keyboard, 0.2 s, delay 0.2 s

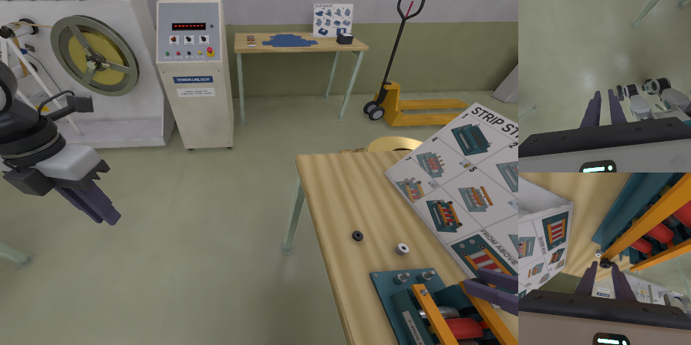R 398 391 106, -31 73 61, -89 0 -45, 35. L -302 340 212, 0 100 0, 99 0 -16, 18. Base. Camera 518, 0 72 70, 100 0 0

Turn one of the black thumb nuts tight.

R> d1 f1 s1 k7 l3
